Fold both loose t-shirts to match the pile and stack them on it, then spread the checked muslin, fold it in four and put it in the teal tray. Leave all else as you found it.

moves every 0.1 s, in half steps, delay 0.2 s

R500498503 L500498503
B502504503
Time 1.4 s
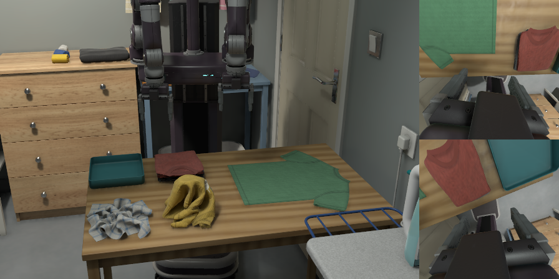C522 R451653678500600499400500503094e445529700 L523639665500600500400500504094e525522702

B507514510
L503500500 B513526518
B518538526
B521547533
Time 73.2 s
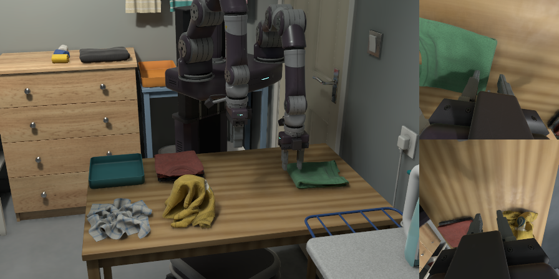C522 R522652616501600500518500402034e514526629 L571683635500600500401500487043e568562663

hold
hold
R502498504 L502498504
hold
R502498504
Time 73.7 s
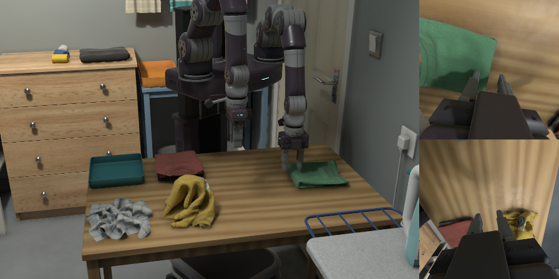C522 R522652616501600500518500402034e514526629 L571683635500600500401500487043e568562663

hold
hold
hold
L505506504501502496500
L507516504501502490500
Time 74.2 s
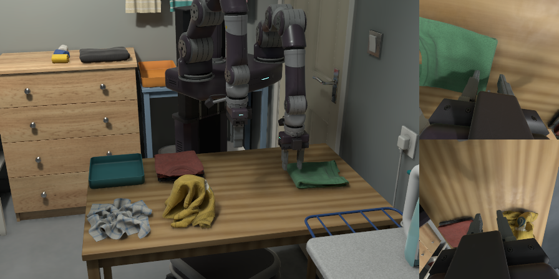C522 R522652616501600500518500402034e514526629 L571683635500600500401500487043e568562663

L507522504502502486500
L510522503502502486500
L510520503502502486500
L507514504500502487500
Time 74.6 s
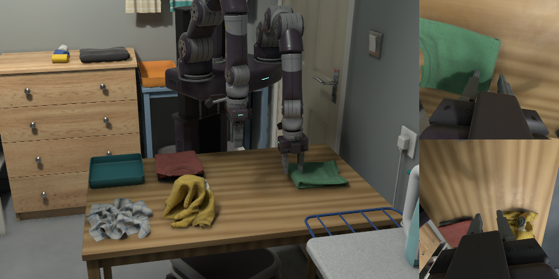C522 R522652616501600500518500402034e514526629 L573687635508600501401508488043e566565662

L505508504
hold
hold
hold
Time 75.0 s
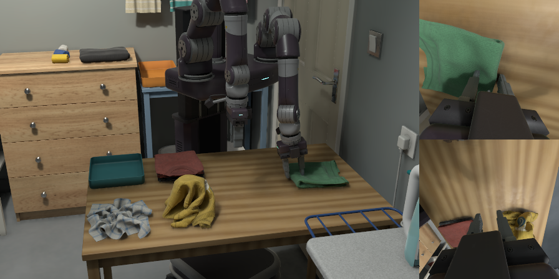C522 R522652616501600500518500402034e514526629 L574690635515599502402515489043e564569662

hold
L500502503
L500504503
L502504501
L502504501
L500504503
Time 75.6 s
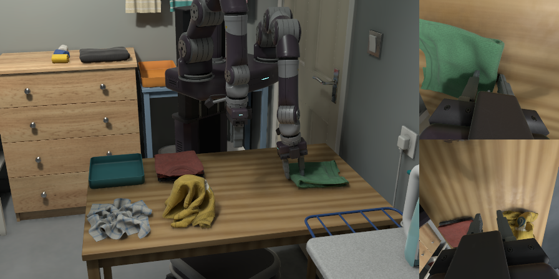C522 R522652616501600500518500402034e514526629 L574691635515599502402515489043e564570662

L500504503
L502504501
L503504503
L502504504
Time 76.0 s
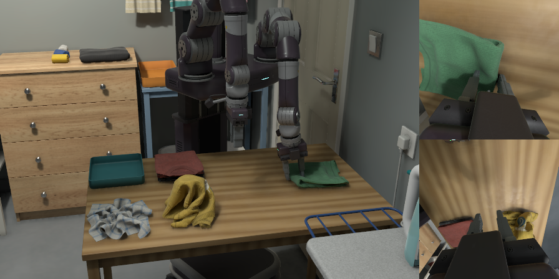C522 R522652616501600500518500402034e514526629 L574692635515599502402515489043e564571661

hold
L500502503
hold
L500504503
